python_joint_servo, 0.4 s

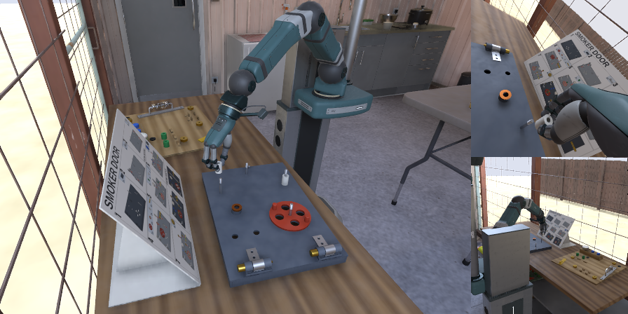R joints 61 44 75 24 0, 413 -608 123, 0 0 -100, 49 -87 0, 12, tips 15 34 124, 24 61 125, 6 60 125. Torso joints 630. Base. Camera 1078 -796 581, -80 29 -53, 33 94 1
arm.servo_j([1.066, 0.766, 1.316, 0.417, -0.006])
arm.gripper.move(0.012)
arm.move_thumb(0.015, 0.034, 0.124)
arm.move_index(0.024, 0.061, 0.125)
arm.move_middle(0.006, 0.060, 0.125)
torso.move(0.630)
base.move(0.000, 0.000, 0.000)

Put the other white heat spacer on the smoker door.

arm.servo_j([1.045, 0.780, 1.295, 0.419, 0.002])
arm.gripper.move(0.000)
arm.move_thumb(0.016, 0.043, 0.121)
arm.move_index(0.023, 0.055, 0.124)
arm.move_middle(0.006, 0.056, 0.124)
